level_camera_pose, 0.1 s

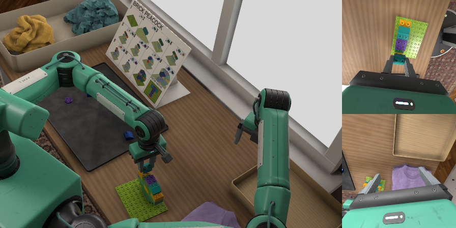R 353 947 765, 0 100 0, 81 0 -58, 110. L 25 1092 784, 0 100 0, -87 0 -50, 30. Camera 1225, 7 73 68, 100 -10 0
R588737441500600500581500442110 L506773446500600500413500450030

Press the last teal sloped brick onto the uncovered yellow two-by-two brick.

L507774445500600500413500450000
